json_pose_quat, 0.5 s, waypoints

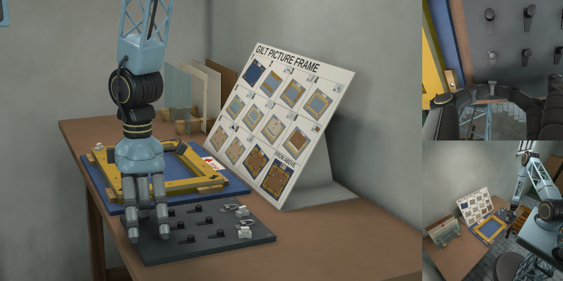R 381 -263 15, 0 0 -100, -20 -98 0, 5, tips 0 -16 158, 30 116 164, 0 13 161, -30 116 164. Base. Camera 26 -1308 538, 42 85 -31, 90 -45 0
{"arm": {"position": [0.381, -0.263, 0.015], "rotation": [0.000, 0.995, -0.103, 0.000], "gripper": 0.005, "thumb": [0.000, -0.016, 0.158], "index": [0.030, 0.116, 0.164], "middle": [0.000, 0.013, 0.161], "ring": [-0.030, 0.116, 0.164]}, "base": [0.000, 0.000, 0.000]}

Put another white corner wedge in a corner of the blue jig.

{"arm": {"position": [0.381, -0.202, 0.053], "rotation": [0.001, 0.960, -0.280, 0.001], "gripper": 0.000, "thumb": [0.000, -0.007, 0.153], "index": [0.030, 0.102, 0.173], "middle": [0.000, -0.004, 0.151], "ring": [-0.030, 0.101, 0.174]}}
